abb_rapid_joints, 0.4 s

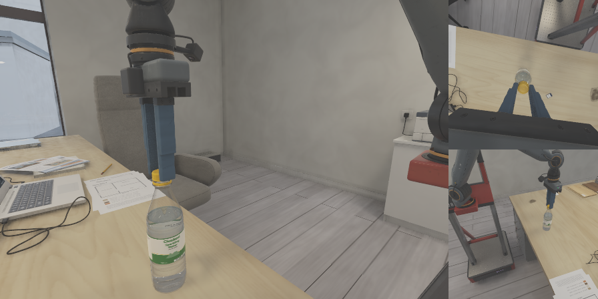R joints -61 31 83 0 65 -31, 381 569 220, 0 1 -100, -100 -3 0, 30. Torso joints 562. Camera 34 721 337, 75 -62 -22, -64 -77 -1
MoveAbsJ [-60.8,31.1,83.5,0.0,65.1,-31.0], vmax, fine, tool0;
g_MoveTo 30.2;
Set_torso [562.0];

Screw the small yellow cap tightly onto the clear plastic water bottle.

MoveAbsJ [-60.8,31.4,84.1,-0.3,64.2,21.5], vmax, fine, tool0;
g_MoveTo 0.0;
